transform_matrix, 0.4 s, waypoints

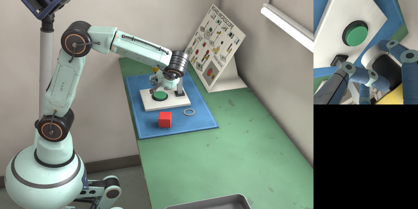R 430 57 103, -5 68 -73, -8 73 68, 48, tips 0 28 103, 35 13 150, -28 12 149. Base. Camera 160 -1113 852, 16 80 -58, 97 -22 -3
matrix: -0.996 -0.075 -0.054 0.430 -0.092 0.731 0.676 0.057 -0.011 0.678 -0.735 0.103; gripper: 0.048; thumb: 0.000 0.028 0.103; index: 0.035 0.013 0.150; middle: -0.028 0.012 0.149
base: 0.000 0.000 0.000

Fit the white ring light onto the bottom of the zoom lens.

matrix: -0.990 -0.108 -0.095 0.431 -0.144 0.723 0.675 0.057 -0.004 0.682 -0.731 0.100; gripper: 0.033; thumb: 0.000 0.029 0.102; index: 0.018 0.011 0.147; middle: -0.018 0.011 0.146
